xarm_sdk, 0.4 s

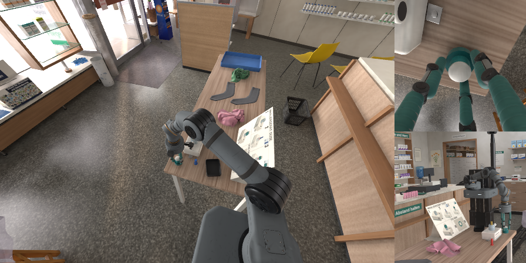R 410 438 39, 0 0 -100, -50 -87 0, 46. Base. Camera 13 191 863, 61 18 -77, 29 -96 0
arm.set_servo_cartesian([409.6, 438.1, 39.1, -179.9, 0.3, -30.0])
arm.set_gripper_position(308)
base.move(0.0, 0.0, 0.0)

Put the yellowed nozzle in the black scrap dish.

arm.set_servo_cartesian([416.1, 434.5, 80.0, -177.4, -3.3, -29.1])
base.move(-0.1, 0.0, 0.0)
